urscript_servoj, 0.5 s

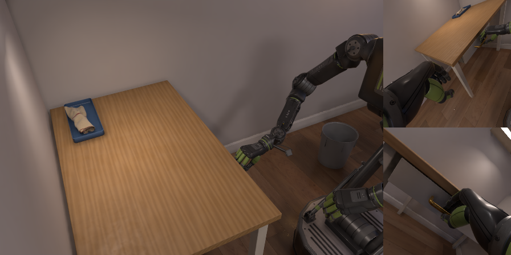R joints 9 41 -45 87 -63 -25 109, 527 -249 709, 61 5 -79, 79 10 61, 4, tips 17 35 124, 21 54 125, 5 54 124, -13 53 121, -28 52 109. L joints 41 59 -58 117 57 -43 26, 445 150 856, 0 -25 -97, -84 52 -14, 24, tips 15 -27 124, 21 -66 125, 4 -67 126, -12 -67 121, -28 -69 109. Torso joints 412. Base. Camera 1091 545 1672, -32 -73 -60, -91 42 -4
servoj([0.1657, 0.7095, -0.7771, 1.5098, -1.1000, -0.4441, 1.8980]) # right
rq_move(245) # right
set_thumb([0.017, 0.035, 0.124]) # right
set_index([0.021, 0.054, 0.125]) # right
set_middle([0.005, 0.054, 0.124]) # right
set_ring([-0.013, 0.053, 0.121]) # right
set_little([-0.028, 0.052, 0.109]) # right
servoj([0.7099, 1.0244, -1.0189, 2.0352, 0.9939, -0.7575, 0.4472]) # left
rq_move(191) # left
set_thumb([0.015, -0.027, 0.124]) # left
set_index([0.021, -0.066, 0.125]) # left
set_middle([0.004, -0.067, 0.126]) # left
set_ring([-0.012, -0.067, 0.121]) # left
set_little([-0.028, -0.069, 0.109]) # left
set_torso([0.412])
set_base([0.000, 0.000, 0.0000])

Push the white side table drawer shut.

servoj([0.1597, 0.7144, -0.7711, 1.5230, -1.0938, -0.4539, 1.8975]) # right
rq_move(235) # right
set_thumb([0.016, 0.032, 0.124]) # right
set_index([0.021, 0.057, 0.125]) # right
set_middle([0.004, 0.057, 0.125]) # right
set_ring([-0.013, 0.056, 0.121]) # right
set_little([-0.028, 0.056, 0.109]) # right
servoj([0.7090, 1.0249, -1.0187, 2.0357, 0.9929, -0.7569, 0.4476]) # left
rq_move(189) # left
set_thumb([0.015, -0.028, 0.124]) # left
set_little([-0.027, -0.069, 0.109]) # left
set_base([0.000, 0.000, -0.0003])
